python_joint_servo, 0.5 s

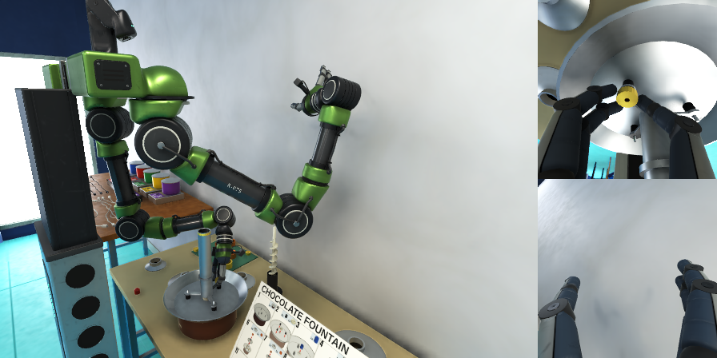R joints 32 51 116 102 -108 24, 566 -244 825, 62 73 29, 33 -58 75, 126, tips 0 -75 146, 12 74 147, -12 74 147. L joints -39 0 101 41 -97 116, 312 -62 130, -18 9 -98, -40 -92 -2, 20, tips 0 20 143, 12 -22 147, -12 -12 145. Torso joints 675. Base. Camera -207 -907 810, 65 71 -28, 74 -67 2
right.servo_j([0.550, 0.886, 2.022, 1.776, -1.884, 0.426])
right.gripper.move(0.126)
right.move_thumb(0.000, -0.075, 0.146)
right.move_index(0.012, 0.074, 0.147)
right.move_middle(-0.012, 0.074, 0.147)
left.servo_j([-0.674, -0.001, 1.765, 0.714, -1.701, 2.027])
left.gripper.move(0.020)
left.move_thumb(0.000, 0.020, 0.143)
left.move_index(0.012, -0.022, 0.147)
left.move_middle(-0.012, -0.012, 0.145)
torso.move(0.675)
base.move(0.000, 0.000, 0.000)

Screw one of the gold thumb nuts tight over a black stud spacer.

right.servo_j([0.549, 0.886, 2.020, 1.774, -1.884, 0.424])
left.servo_j([-0.753, -0.212, 1.982, 0.281, -1.110, 2.925])
left.gripper.move(0.008)
left.move_thumb(0.000, 0.019, 0.143)
left.move_index(0.012, -0.023, 0.146)
left.move_middle(-0.012, -0.012, 0.144)
